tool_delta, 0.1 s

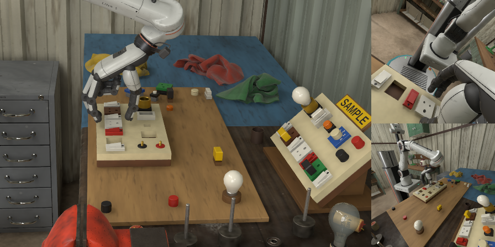R -155 666 1516, -1 100 0, -99 -1 -13, 60, tips 21 26 177, 34 107 178, 9 107 178, -14 57 94, -30 56 84. Base. Camera 755, 2 41 91, 100 -6 0

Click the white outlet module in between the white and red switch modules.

R501500501500500500492t500506500i500495500m500495500r500500500l500500499 B500500500
